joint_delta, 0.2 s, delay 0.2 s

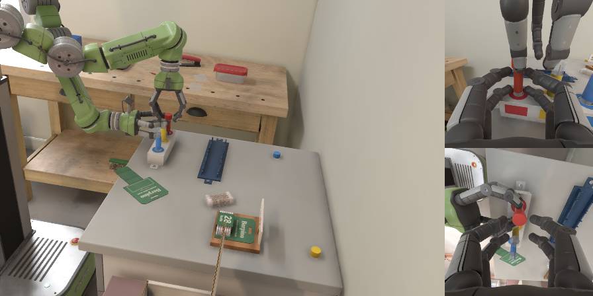R joints -27 30 19 60 118 142 140, 567 15 113, 3 -11 -99, 99 17 1, 36, tips 18 -26 147, 18 26 147, -18 25 147, -18 -26 147. L joints -42 -21 57 23 48 68 20, 558 31 68, 99 16 0, 16 -99 0, 20, tips 18 17 145, 18 -19 147, -18 -19 147, -18 18 146. Torso joints 844. Base. Camera 831 -1124 679, -5 87 -50, 99 13 11

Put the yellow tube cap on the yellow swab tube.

R524432610512420590335498t500501500i500499500m500499500r500501500 L472471518512511527480506t500503501i500498499m500499499r500502501 B500500500
